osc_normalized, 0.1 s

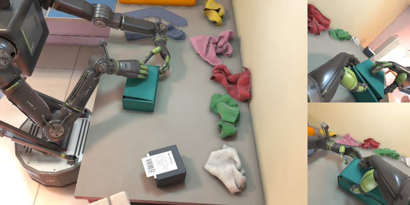R 500 6 853, 12 47 -87, 98 9 18, 70, tips 15 5 125, 21 89 126, 4 89 125, -12 91 122, -27 90 109. L 578 58 837, -55 -82 -18, -83 56 0, 69, tips 15 -5 124, 21 -89 125, 5 -89 125, -13 -90 122, -27 -91 108. Base. Camera 639 -933 1853, -3 61 -79, 100 6 0

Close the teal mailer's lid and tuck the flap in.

[-0.008, 0.000, -0.001, -0.003, 0.023, 0.000, -0.51, 0.003, 0.006, 0.000, 0.000, 0.000, 0.000, 0.000, 0.000, 0.000, 0.000, 0.000, 0.000, -0.002, 0.011, -0.005, 0.000, 0.000, 0.000, 0.000, 0.000, 0.000, -0.42, 0.000, 0.000, 0.000, 0.000, 0.000, 0.000, 0.000, 0.000, 0.000, 0.000, 0.000, 0.000, 0.000, 0.000, 0.000, 0.000, 0.000, 0.000]
